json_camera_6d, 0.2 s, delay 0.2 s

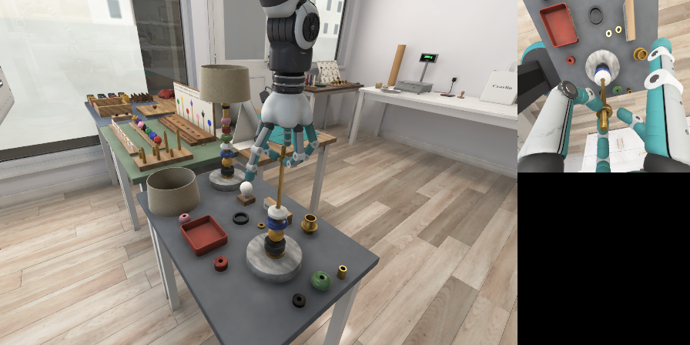R 52 -23 530, -2 87 49, 87 26 -42, 26, tips 0 -16 131, 100 -32 140, 17 24 138, -11 14 132, -88 -29 145. Base. Camera 528, 4 -88 -48
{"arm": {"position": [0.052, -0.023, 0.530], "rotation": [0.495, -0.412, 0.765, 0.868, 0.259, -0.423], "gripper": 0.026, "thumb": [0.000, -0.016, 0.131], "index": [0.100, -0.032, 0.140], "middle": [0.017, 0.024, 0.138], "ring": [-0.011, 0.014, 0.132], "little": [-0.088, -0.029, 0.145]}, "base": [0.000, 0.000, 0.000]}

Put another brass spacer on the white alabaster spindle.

{"arm": {"position": [0.052, -0.015, 0.535], "rotation": [0.489, -0.552, 0.676, 0.866, 0.213, -0.452], "gripper": 0.014, "thumb": [0.000, -0.012, 0.128], "index": [0.100, -0.032, 0.140], "middle": [0.021, 0.029, 0.141], "ring": [-0.009, 0.009, 0.129], "little": [-0.089, -0.028, 0.145]}, "base": [0.000, 0.000, 0.000]}
